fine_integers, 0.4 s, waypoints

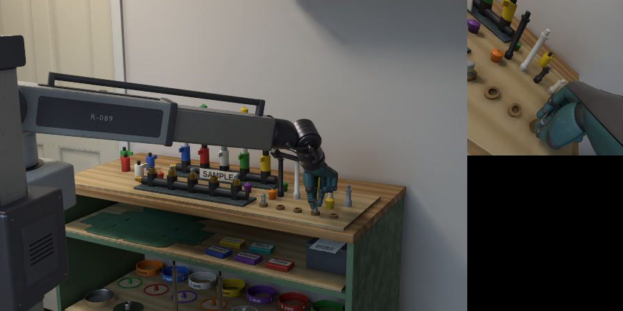R 611 -528 884, 0 0 -100, 99 -17 0, 7, tips 16 36 122, 24 59 122, 6 59 123, -8 32 78, -19 32 70. Base. Camera -946 -863 1384, 92 33 -23, 34 -94 -1
61104,-52759,88384,-24013,-20230,-64,738,1553,3646,12238,2390,5871,12206,615,5898,12314,-839,3179,7766,-1867,3219,7036,0,0,0

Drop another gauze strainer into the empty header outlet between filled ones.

61106,-52761,88369,-24010,-20230,-63,1011,1450,3529,12209,2387,6030,12197,611,6064,12273,-839,3172,7747,-1837,3241,7077,0,0,0
